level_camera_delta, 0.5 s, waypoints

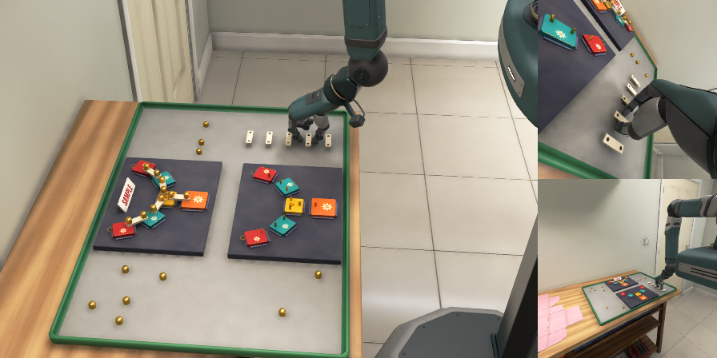R 75 922 1191, 4 98 20, -98 0 19, 7, tips 15 31 124, 16 62 125, 6 43 75. Base. Camera 945, -1 66 75, 100 1 0

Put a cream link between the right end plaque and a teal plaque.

R500500500500500500493t500505499i500493500m500500498 B500500500
